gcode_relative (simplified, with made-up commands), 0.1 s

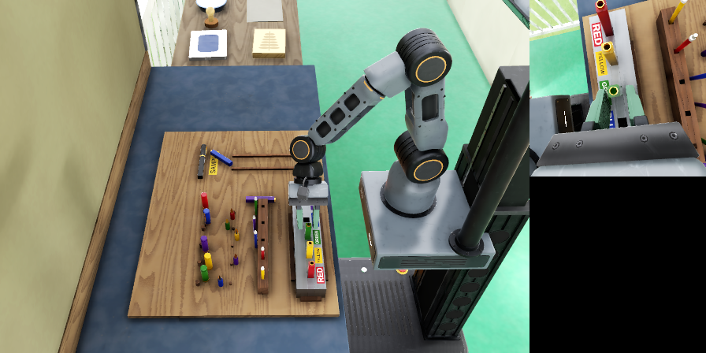R 365 163 89, 1 63 -78, 100 -1 0, 27. Base. Camera 466 934 1088, 0 -68 -73, -100 0 -1

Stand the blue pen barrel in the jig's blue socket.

G91 G1 X0.8 Y-0.8 Z15.8
